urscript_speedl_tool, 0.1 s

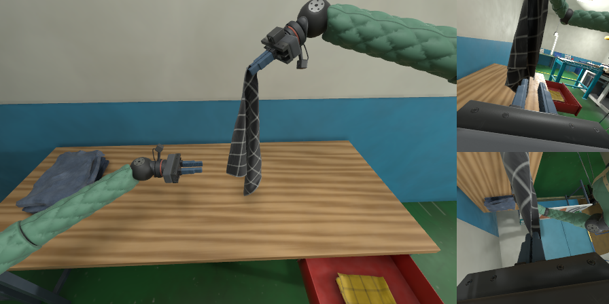R 68 178 564, -79 53 -31, 37 -1 -93, 2. L -109 513 511, 100 0 5, 5 0 -100, 22. Base. Head 0 40. Camera 1604, 0 65 76, 100 0 0

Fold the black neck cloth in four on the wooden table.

speedl(in_tool([-0.003, 0.004, 0.000, 0.00, 0.00, 0.00]), a=5) # right
rq_move(255) # right
speedl(in_tool([-0.019, -0.041, 0.089, -0.54, 0.06, -0.04]), a=5) # left
rq_move(204) # left
set_base([0.000, 0.000, 0.00])
set_head([0.00, 0.00])
